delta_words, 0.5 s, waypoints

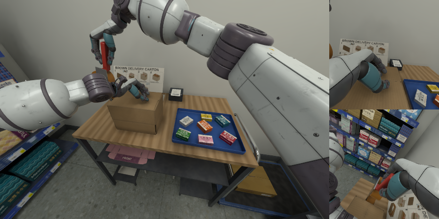R -286 140 568, -13 99 -11, -98 -11 17, 16, tips 21 40 153, 29 77 154, 6 76 154. L -105 318 530, 62 75 23, 11 20 -97, 24, tips 23 -36 152, 30 -82 155, 6 -80 153. Base. Camera 535, 0 61 79, 100 0 0

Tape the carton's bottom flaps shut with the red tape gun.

R right 40 up 15 near 5 tipaway 1 tipleft 10 close 14t501527490i500486495m500488495 L down 5 away 1 tipnear 1 open 2t498501500i500500500m500499501 B500500500
